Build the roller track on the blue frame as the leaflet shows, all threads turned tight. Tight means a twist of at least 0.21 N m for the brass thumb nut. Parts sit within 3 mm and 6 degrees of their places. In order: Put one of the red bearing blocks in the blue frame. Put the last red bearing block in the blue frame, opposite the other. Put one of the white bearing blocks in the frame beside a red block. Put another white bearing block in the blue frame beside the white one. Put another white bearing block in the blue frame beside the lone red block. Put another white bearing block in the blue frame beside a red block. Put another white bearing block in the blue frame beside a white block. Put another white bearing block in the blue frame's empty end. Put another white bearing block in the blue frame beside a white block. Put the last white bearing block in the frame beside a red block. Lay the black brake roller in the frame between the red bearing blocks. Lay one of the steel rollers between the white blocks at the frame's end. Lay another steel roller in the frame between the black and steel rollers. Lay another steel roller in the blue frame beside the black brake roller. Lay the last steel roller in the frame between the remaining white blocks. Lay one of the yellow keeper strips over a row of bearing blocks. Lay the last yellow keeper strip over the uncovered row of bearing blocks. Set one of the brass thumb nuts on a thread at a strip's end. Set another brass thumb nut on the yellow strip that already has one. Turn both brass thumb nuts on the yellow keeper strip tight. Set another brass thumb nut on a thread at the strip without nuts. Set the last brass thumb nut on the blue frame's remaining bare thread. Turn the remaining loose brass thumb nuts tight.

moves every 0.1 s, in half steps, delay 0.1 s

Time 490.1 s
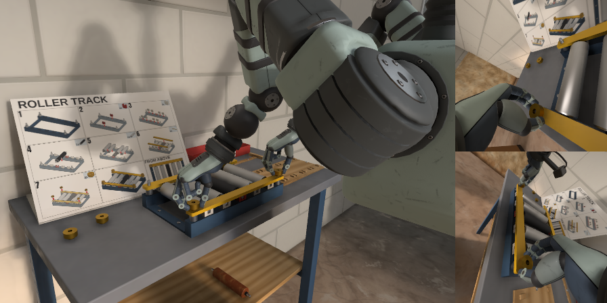C517 R536579456500600500400500497019t511524604i520555605m505554604r492534549e602474465 L483580404500600499598500517019t512477604i520445605m505445604r492465548e506472381

R500498494501580499500t507520493i498487496m500493497r500501499 L501498501503580500500t503478492i498513496m499509496r500499499
R500498494501576499500t507522492m500492497 L503498500503576500500t504481493i498512496m500508497r500499499
R500498494501570499500t506523491i498486495r500501499 L503498500501572499500t504478493i498513496m500509497
R499498496503570500500 L503500500500570497500t504475491i498515495m500511496
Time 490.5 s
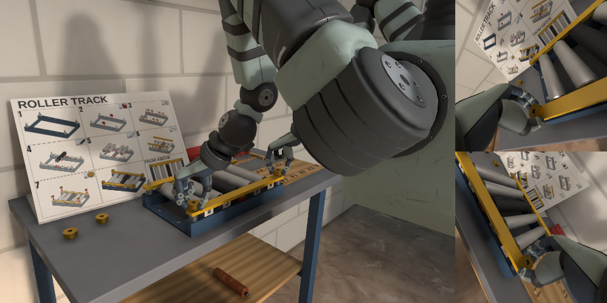C517 R536580456500600499416501554019t512524604i520556605m505554604r492535547e585467454 L483580404500600499591500459018t512477604i520445605m504446604r492464547e500468374

R500496497503570500500 L506500500500570497500
R499496499503572500500i497486495 L506500500503572497500t504477491i497514495m500510496e409518396
R499496499503572500500 L506500500503572497500t505478492m500509496e426520399
R499496499501578499500e455520460 L507500501500578497500t505479493i498513496m500509497e454514422
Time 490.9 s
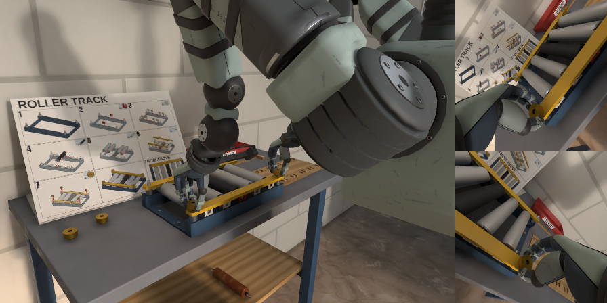C517 R536580456500600499453501588018t512524604i520555605m504554604r492536547e564465435 L483580403499600499559500419018t511476604i520445605m504446605r492464546e483469356

R499498501501586499500e468524487 L507498501500586497500t504480493m500508497e471512442
R500496503503592500500 L507498501501594499500
R500496503503602500500 L507498501501604499500
R500496503501610499500 L507498501500612497500
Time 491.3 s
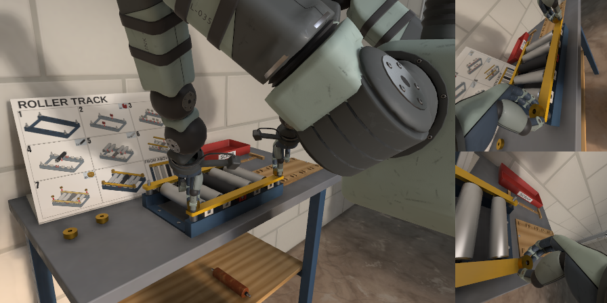C517 R536580455500600500520500598019t512524604i519556605m504554604r492536547e555471428 L482580403499600500495500400019t512477604i520445605m504446605r492464546e474473340

R500496503501616499500 L507498501500618497500
R501496504501616499500 L507498501500618497500t504480493i498511496m501507497
R501496504503616500500 L507498499500618500500m501506498
R501496504503616500500 L507498499500616500500t503480494
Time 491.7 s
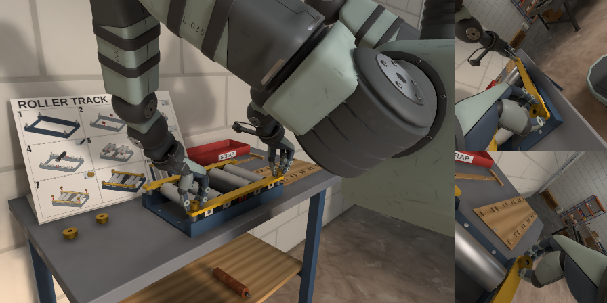C517 R536580455500600499580500560019t512524604i519556605m504554604r492536547e552477432 L482580404500600501429500429019t513478604i520445605m505447604r492464546e473476346

R501496504503616500500 L506498497499616499500
R503496503500616500500 L504498499497616500500t502479493i498512496
R503498503500616500500 L503498497497616500500
R504498501500616500500 L503496497499614501500t502483495i499510497m500505498
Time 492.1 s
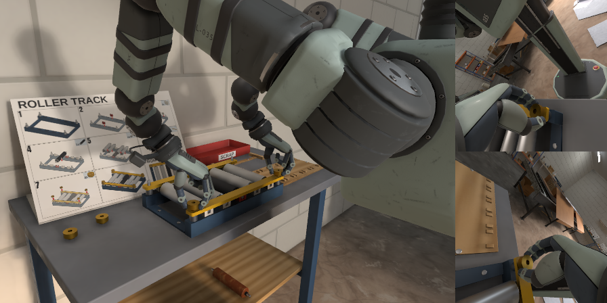C517 R535580455500600500598500480018t512524604i519556605m504554605r492536547e553486445 L483580404500600501400500506019t513477604i520445605m505446605r492464546e480480365

R504498501501614499500 L503496497500614500500t501485496i499509498m500504499
R504498501501606499500 L501496499500604500500m500504498
R504496501500566500500 L501496499499562499500i499510497
L500496497500522500500t501486496
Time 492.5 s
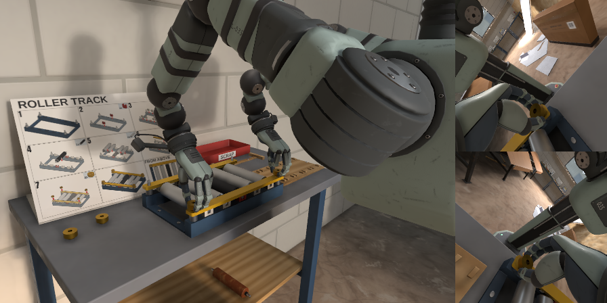C517 R535580456500600499548499412018t512524603i519556605m504554605r492536547e573497467 L483580404500600500441500581019t513477604i520444606m505446605r492464546e501482386

L499498496
Rt508523491i498484494 Lt500487496i498509497
Rt505517495i499489497m500494498 Lt501490497i499507498m500504499
R504498499500502500500t501505499i500497499m500498499 L501498499499502501500t501497500i500502500m500501500
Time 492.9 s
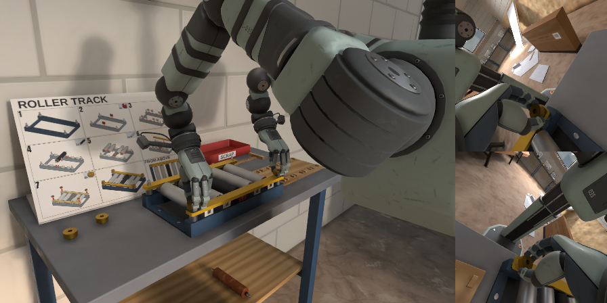C517 R535580456500600499544499410018t512524604i519556605m504554605r492536547e574497467 L483580404501600500444500583019t513477604i520445605m505445605r492464546e502482386

R504500499t499500500i500501500m500501500 Lt501500500i501500500m500499500
R504500499501496501500t500499500 L501500499500496500500t501501500i500499500
R504500499503478500500i500501500m500501500 L501500499501480501500i500499500m500499500
R503500497501440499500t501499500m500501500 L501500499501444501500t500501500i499499500m500499500
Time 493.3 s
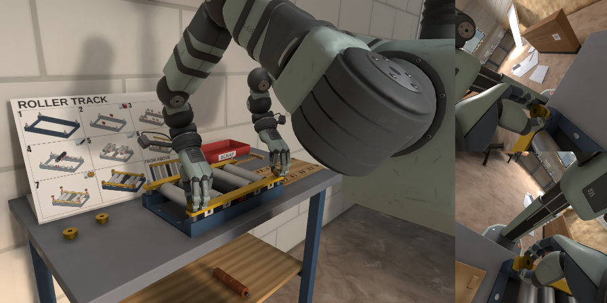C517 R536580456499600499545500411022t511522604i519558605m504557605r492536547e572497467 L483580404500600500443500582023t513479605i521443606m505444605r492464546e500482386

R501500499500404500500t501497500i500503500m500503500 L500500497500412500500t500503500i500497500m500497500
R497498497500386500500t501493500i500506500m501506500r500499503 L499500493500396500500t500507500i499492499m500493500r500501503
R499496496500382500500t501493500i500505500m501507500r500499504 L500500494500392500500i499492499r500501504
R503496497500382500500t501495500m501504500r500500505e448456405 L504496499500392500500t500504500i500496500r500500505e429492402
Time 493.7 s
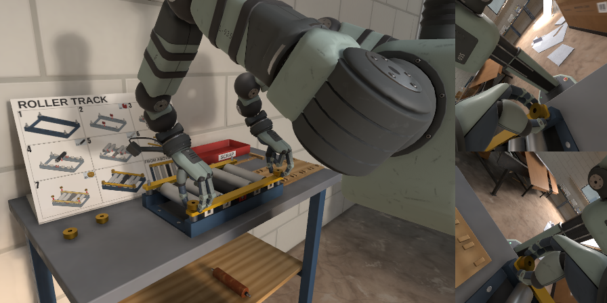C517 R535580456500600499591500459031t512518604i520562605m504561605r492535548e555488448 L483580404500600500405500532032t513483605i520438605m505440605r492464548e483480370

R506498500500384500500r500499505 L506496500500392500500t500501500m500498500r500501505
R506498500500384500500r500499504 L506496500501394501500i500502500r500501504
R503498500500384500500r500499503 L504498501501394501500r500501503
R503498500499384501500e509462463 L504498501500394500500r500501502
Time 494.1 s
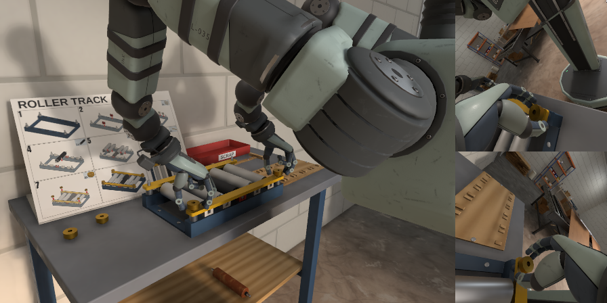C517 R536580456500600500595500532037t512515604i520564605m505564605r492534553e551481436 L483580404500600500407500464037t513486605i520436606m505437605r492465553e475478354

R503500500499386501500r500500501e520466486 L503500500499392501500
R503500500499386501500 L503500500499392501500
R501500499499384501500 L503498503499392501500
R501498499500384503500 L501498501499394501500
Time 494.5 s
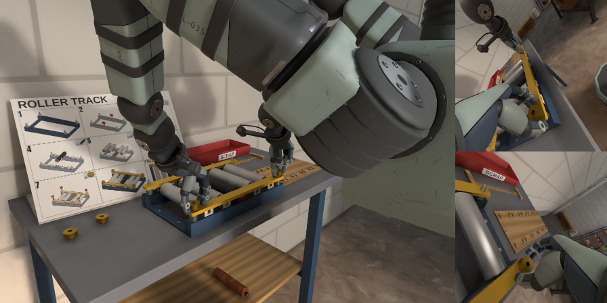C517 R536580456501600500529500596037t512515604i520564605m505564605r492534555e556471430 L483580403500600499468500405036t513485605i520437605m505437605r492466555e473474340

R501498499500388503500e545478543 L501498501500396503500e525478537
R503498500500402503500e553484557 L501498501500408503500
R503500500499416501500 L501498501500420503500
R500500500499422501500 L500498500500428503500e571476595
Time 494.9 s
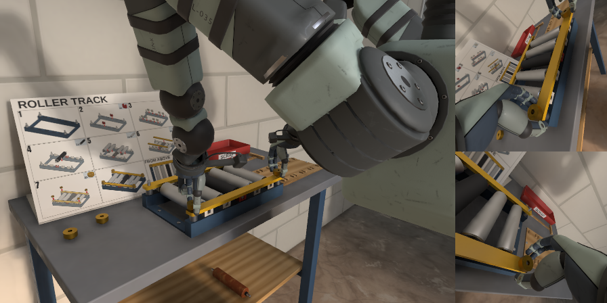C517 R536580456501600500454500589037t512515604i520564605m505564605r492534555e567467440 L483580403500600499537499407036t513485605i520437605m505437605r492466555e482468352

R501500499500426500500 L501498501501430501500
R503498500501428501500 L501498501501432501500
R501498499501428501500 L501498499500432500500e581502583
R501498499499424501500e610536566 L500498497500428500500
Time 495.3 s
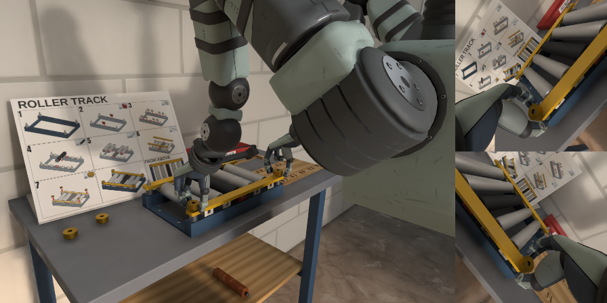C517 R536580456501600500419500559037t512515604i520564605m505564605r492534555e583469455 L483580404500600500573500431036t513485605i520437605m505437605r492466555e495466367

R500500497500416500500 L499500499499424501500e560516556
R499498496500410500500e561528527 L499500499500418503500e531524543
R499498496500400500500 L499500499501408501500e508530534
R499498499499388501500 L497500497501398501500
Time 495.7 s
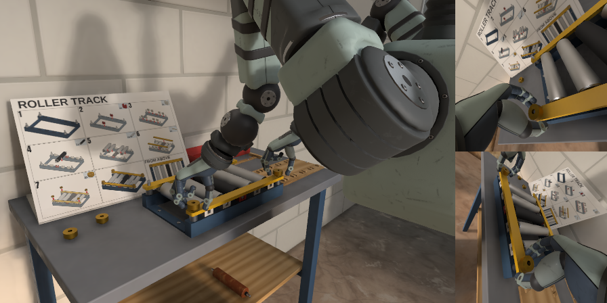C517 R536580456500600500400500504037t512515604i520564605m505564605r492534555e602475465 L483580404500600499598500479036t513485605i520437605m505437605r492466555e507469378

R500500500499384501500 L497500497500392500500
R501500499501382501500 L500498497499392501500
R500498497501382501500 L501500496500392500500
R501498496500384500500 L501500496500394500500
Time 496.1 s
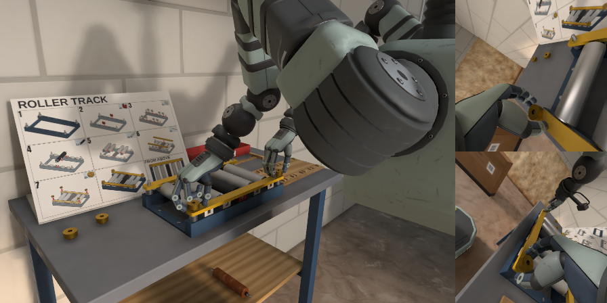C517 R536580456500600501429500430037t512515604i520564605m505564605r492534555e597478467 L483580404500600500585500553036t513485605i520437605m505437605r492466555e507475384

R501498496499384499500 L501500496500392500500
R501498496499384499500 L501498496500392500500
R500498497500384500500 L501500496500394500500
R500498497500386500500 L500500497500394500500e455536491
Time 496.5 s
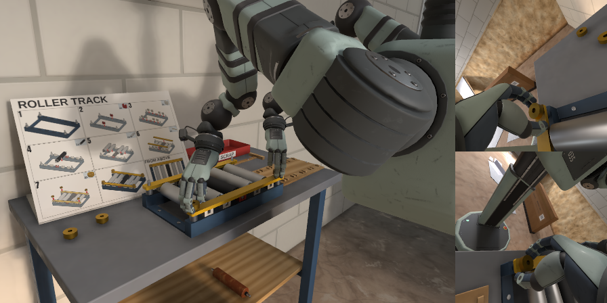C517 R536580456500600500506500400037t512515604i520564605m505564605r492534555e575480460 L483580404500600500522500597036t513485605i520437605m505437605r492466555e500484387

R501498496500384500500 L501500496500394500500
R503498497500394500500 L501498496500404500500
R500496497500436500500 L501498496500442500500
R500498497500478500500 L501498496500480500500
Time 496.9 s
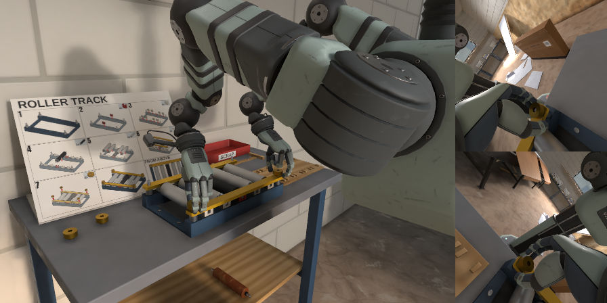C517 R536580456500600499577500436037t512515604i520564605m505564605r492534555e554480440 L483580404500600500450500586036t513485605i520437605m505437605r492466555e487491381

hold
hold
L503500500
L500500497500500500500
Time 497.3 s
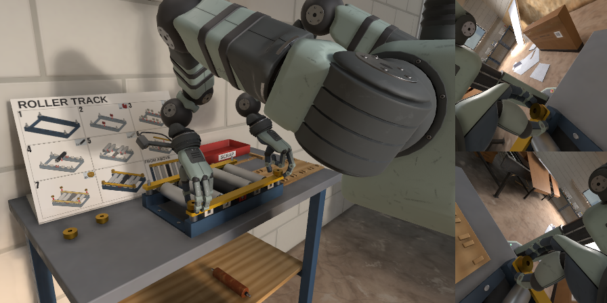C517 R536580456500600499583500444037t512515604i520564605m505564605r492534555e551481436 L483580404500600500442500581036t513485605i520437605m505437605r492466555e485492380

R501498499t500503501i500496500m500496500 Lt500496500i500503500m500504500
R503500500500504500500t500507501i500493500m500493500 L503500497500504500500t500492500i500507500m500507500
R506500500t500510500i500490500m500490500 L503500497500506500500t500490500i500510500m500510500
R506500500500506500500t500505500i500495500m500495500 L503498500500506500500t500494499i500502500m500502500
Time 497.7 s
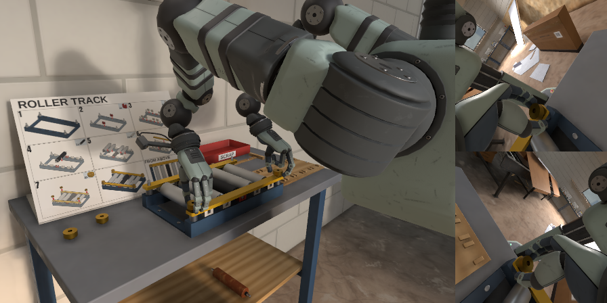C517 R536580456500600499582500443028t512518605i520559605m505559605r492534555e552481437 L483580404500600500443500582027t513481605i520441605m505441605r492466555e485492380

R503498500501508501500t500505500i500495500m500495500 L501498499500508500500t501482495i499508498m499507497r500500498e515492510
R501498499500514500500t501509498i500497499m500496498 L501498499500514500500t503470487i498515494m499513493
R501498499500544500500t503523491i499490496m500490495r500500498 L503498497500542500500t504466483i498520493m499517492r500500497
R501500499500586500500t504534484i498485494m499484492 L503498497500580500500i498519493
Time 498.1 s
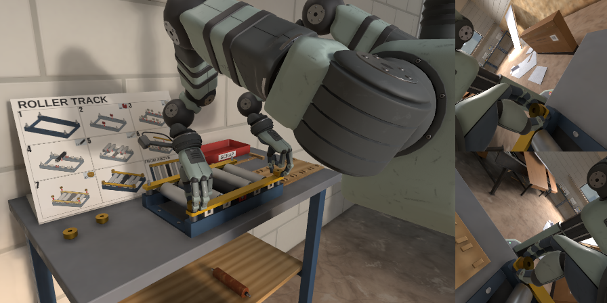C517 R536580456500600499577500436020t512522605i520554605m505556606r492534555e555480442 L483580404501600500451500587018t513475604i519443605m505445604r492466553e490490383

R503500497500612500500t503529487i498487495m499485493r500500497 L503496497501606501500t504467483i498520493m500516493r500500498
R503498497500620500500t502520493i498489497m500487495e617502596 L501496496501616501500r500500498
R501498496501620499500t502518494i498490497r500500498 L499498496500616500500t504470485i497520493r500500498e558462507
R499498496501622499500t502521493i498489497r500500498 L499498496500614500500t504472487i497518494m499515494r500500498e525472495
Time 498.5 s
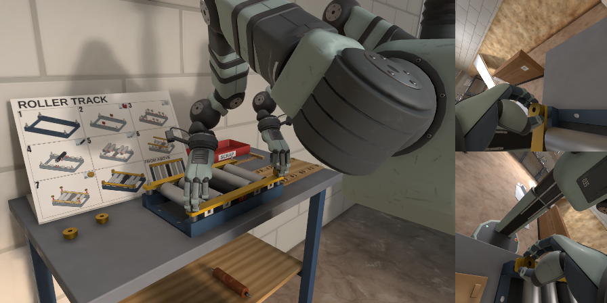C517 R536580456500600499518500402018t513525604i520554605m504556605r492534552e572480458 L483580404500600500515500599017t513474604i521443605m505445604r492466551e502483387

R497498497501622499500t503521492r500500498 L497498497500614500500t504475489i497516495m499513495r500500498
R499498499500622500500 L497498497500616497500t504477491i498514496m500511496r500499498e503466477
R499498499501620501500t502520493i499490497r500500498 L499498499501616499500t503478492i498512496m501509497e487470473
R499498499501622499500t501518494m499488496 L497498500501616499500t503480493m500508497r500499499
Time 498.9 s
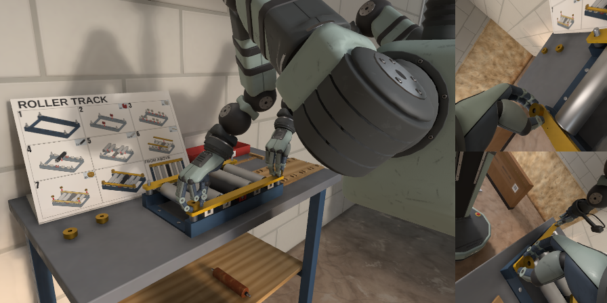C517 R536580456500600500427499431018t513524604i520554605m506556605r492534550e600478467 L483580403501600499589500545018t513476604i520444605m505446605r492466548e505475383

R499498499501620499500 L497498500501614499500t502481494i498511497m500508497r500499499
R500498500501618499500t501517494i498491497m499489496r500501498 L500500500501610499500t502482494i498510497m500507497e458476452
R500498503501606499500t502516495i498492497 L501500501501600499500r500499499
R500498503503586500500t502515495 L501498501501584499500e441488437
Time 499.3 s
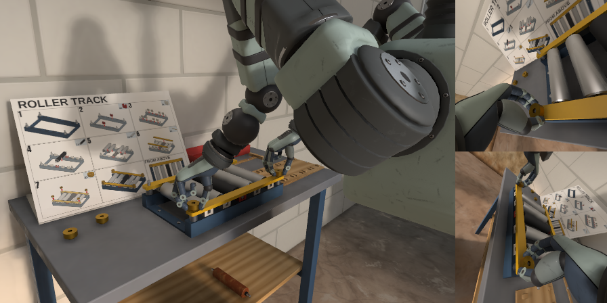C517 R536580456500600500400500501018t513524604i521554605m505557605r492534548e603476466 L483580403500600499597500475019t513476604i520444605m505446605r492465547e501470376

R503498503503574500500t501516495r500501499 L503498500503572500500t503478492i499512496m500509496
R504498504501570499500t500518494i498491497 L504498501503566500500t503476491i499513496
R504498504501570499500t500517494 L506498503501566499500m499510496
R504498504501570499500t500520493i498489497m500488495 L507498501501566499500t503475490e437514410
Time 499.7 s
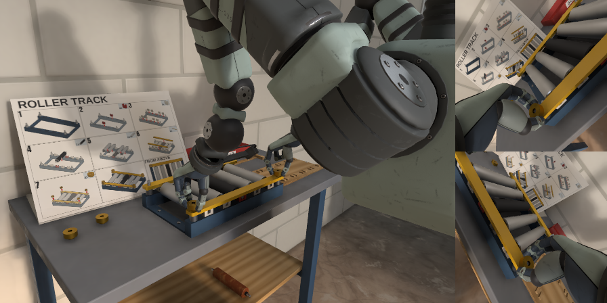C517 R536580456500600500420500560019t514524604i520554605m505556605r492536547e579467451 L483580403500600500565500424018t512476604i520444605m505446604r492464547e482470356

R506498503501570499500t500521492 L507498501500568500500e468506436
R507498504501580499500t499518494i499491497m500490496 L508498503500576500500e481504452
R507498504501596499500t499516495i499493497m499491496 L507498504499592499500e472516452
R507498504501610499500t499518494i499492497e444522446 L507498504501604499500t504476491e468526462
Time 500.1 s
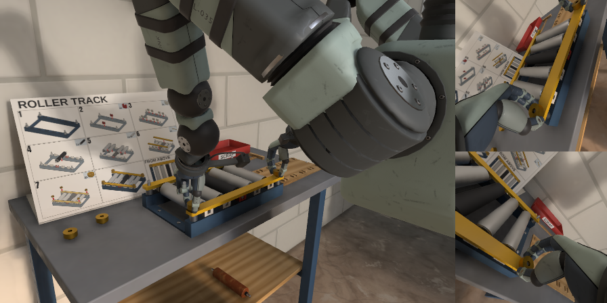C517 R535580456500600500455500589019t514523604i520554605m506555605r492536547e564466436 L482580403499600499527500404018t512476604i520444605m504446604r492464547e478470346

R507498504501618499500t499520493i498492497m499490496e463534497 L508498503501612499500
R508498506500622500500t500521493i498491498e473540518 L508496503501616499500t504477492m501509497
R508496506500622500500t500522492i498491497m500489495e476542521 L508496503501618499500
R508496503501622499500e476546524 L508496500501618499500t503478492i498511496m501507497
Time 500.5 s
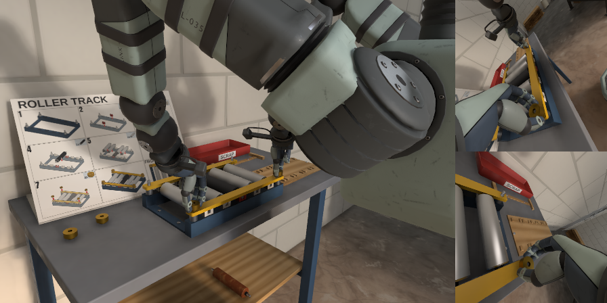C517 R535580456500600499535501593019t513523604i520553605m505555605r492536547e555472431 L482580404500600500451500413018t512476604i520444605m504446604r492464547e473475343

R508498500501622499500t501522493i499493498m500490496e483550534 L507498499500616500500t502479493
R508498500501622499500 L509498497499616501500t501480493i499510497m500505498
R509496497500620500500t505520494i499494498m499490496 L507496496499616501500t499479492i499512496m500506497
R509496497500602500500t507518494i499496498m499491496 L507496496499600499500t496477491i499514496
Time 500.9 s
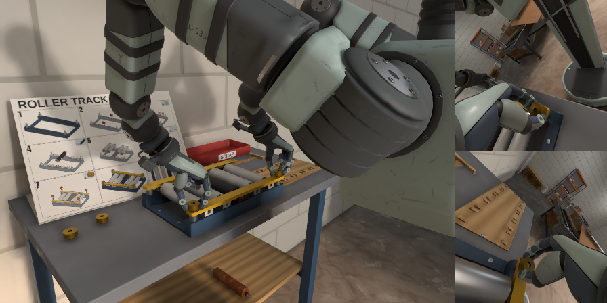C517 R535580456500600500595500531018t508523604i520551605m506556605r492536547e552482438 L482580404499600501402500479018t518476604i519443605m505447604r492464547e477479358

R507498496500558500500t509516495i499498499 L506496494499558499500t494476490i499515495m500506497
R504496493500520500500t512515496i499500500m499491497 Lt491474489i499517494
Rt513518495i500499500m499490496 Lt489474489
Rt513521494i499497499m499488495 Lt488475490m501505498
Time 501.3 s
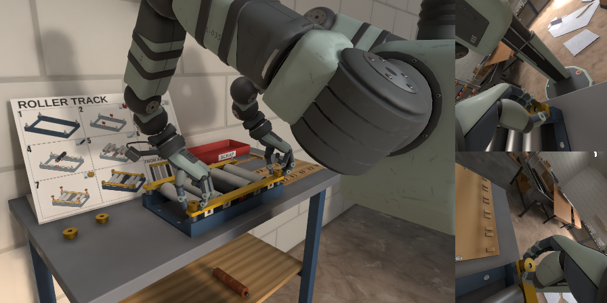C517 R536580457500600500599500484019t506522604i520551604m506557606r492536547e553487445 L483580405500600501403500525016t522475604i519443605m504449603r492464547e483481369

R504498496t507513497i499497499m499492497 Lt493485495i499510497m501503499
R503500497499502501500t500502500i499499500m500499500 L504498493499504501500t499497500i500502500m500501500
Rt499499500i499500500m500501500 L504498493499502501500t501500500i500499500m500500499
R503500497500494500500i499501500 L504498493497494500500t500501500m500499500
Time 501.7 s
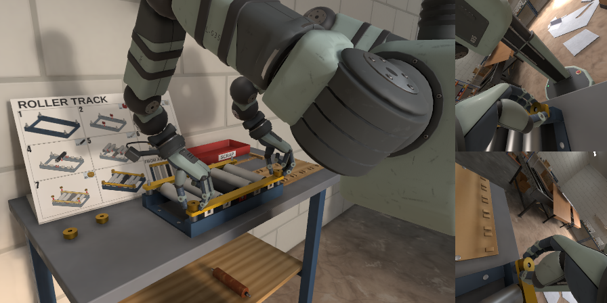C517 R536580457500600500599499483021t506521604i520551605m506557606r492536547e553487445 L483580405500600501403500526017t523476604i519442605m503450604r492464547e483481370

R501500496500472500500t501500500m500501500 L503500492497488500500i500499500m500498500
R501500496499432501500t501500500i500502500m500502500 L500500494499486501500t499499499i500498500m500499500
R500500497499400501500t500497500i500504500m500504500e488460445 L500500497501486501500t500502499i499495500m500496499
R501498499499386501500t503494500i500510500m500507500r500499503 L501500499500486500500t495507500i500493500m501490500r500501503
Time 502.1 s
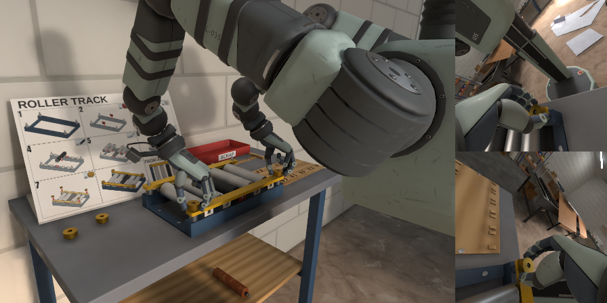C517 R536580456501600499600499506024t506519604i520553605m506558606r492536547e552485442 L483580404500600500402500520021t522478604i519442605m503447604r492464547e482481368

R501498499500386500500t505494500m500504500r500499504 L503500500500486500500t492508500i500495500m501488500r500501504
R501500499499386501500t505497500r500500506 L503498500500486500500t492505500i501498500m502492501r500500505
R503500500499386501500t504500500r500499505 L501498501500486500500t495502500i501501500m501498501r500501505
R503498500499386501500r500499504 L501498501499486501500r500501504
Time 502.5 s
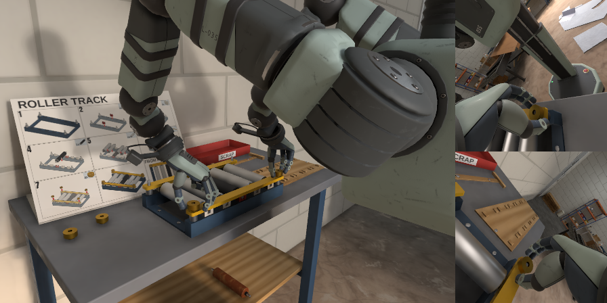C517 R536580456501600500563500577037t510513604i520563605m506564606r492535550e552475431 L483580403501600500400501510036t516485604i519436605m504436604r492465551e480480366

R501498499499386501500r500499503 L504498501500486503500t498500501r500501503
R501498499499386501500 L503498500501486501500
R501498499500394503500 L503498500500488500500r500500501
R501500499500408503500 L503500500500490500500
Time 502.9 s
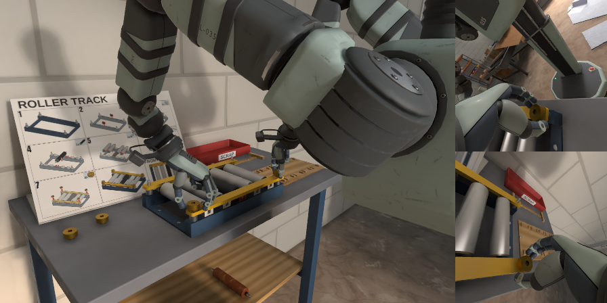C517 R536580456501600500475501597036t512515604i520563605m506564606r492534555e561467434 L483580404500600500400500498036t513485605i520437605m505437605r492466555e478480363

R501500499499420501500 L503500500500492500500
R503500500499426501500 L501498499500492500500
R503498500500428503500e622522607 L503498500500492500500
R501498499501430501500 L504498499500492500500
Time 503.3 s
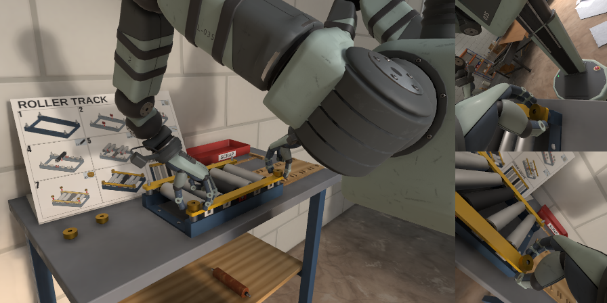C517 R536580456500600500426500567036t512515604i520563605m506564606r492534555e581468453 L483580404500600500400500492036t513485605i520437605m505437605r492466555e478480362

R501500499500428500500 L504498499500492500500
R500500497500418500500e590532549 L500498497500490500500
R500498497499408501500 L500500497500488500500
R499496499500398503500 L500500497500488500500
